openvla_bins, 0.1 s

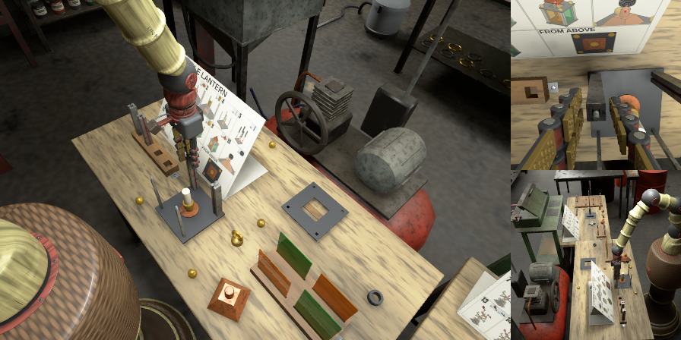R -185 -34 894, -6 62 78, 66 62 -43, 32. Camera 863, 6 -61 -79

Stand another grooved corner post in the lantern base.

126 117 117 128 128 128 69
